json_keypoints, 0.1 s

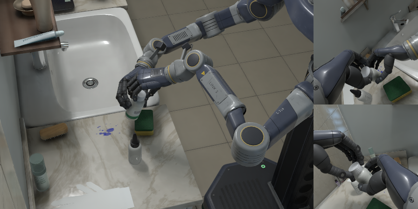R 576 -48 146, 6 91 -40, 95 6 29, 38, tips 16 18 124, 21 71 125, 4 71 125, -12 70 121, -28 67 109. L 557 -44 193, 27 -13 -95, -90 31 -30, 27, tips 15 -27 124, 21 -68 125, 3 -69 125, -12 -64 121, -28 -65 109. Camera 836 1062 1345, -20 -66 -73, -96 26 3
{"right": {"points": [568.1, -157.5, 194.4, 547.9, -49.6, 137.8, 603.4, -46.0, 154.7], "thumb": [15.5, 17.9, 124.4], "index": [21.0, 70.8, 125.2], "middle": [3.8, 71.5, 125.1], "ring": [-12.2, 69.9, 121.5], "little": [-27.8, 67.0, 109.1]}, "left": {"points": [524.9, -28.3, 307.2, 536.2, -36.6, 185.8, 578.6, -51.3, 199.8], "thumb": [15.5, -26.9, 123.8], "index": [21.0, -68.3, 124.9], "middle": [3.4, -69.4, 125.4], "ring": [-12.3, -63.8, 121.2], "little": [-27.7, -65.2, 109.4]}}

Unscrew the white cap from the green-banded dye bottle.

{"right": {"points": [568.2, -158.6, 194.9, 555.5, -50.1, 140.7, 596.6, -47.5, 153.3], "thumb": [16.3, 51.2, 114.4], "index": [19.9, 52.3, 120.3], "middle": [4.2, 60.3, 121.1], "ring": [-11.7, 65.6, 120.8], "little": [-27.7, 66.9, 109.1]}, "left": {"points": [526.1, -29.6, 307.7, 543.2, -46.9, 189.1, 574.2, -42.9, 197.4], "thumb": [17.3, -45.8, 118.0], "index": [20.3, -56.8, 121.9], "middle": [3.9, -60.9, 123.2], "ring": [-12.4, -64.2, 121.3], "little": [-27.5, -65.5, 109.3]}}
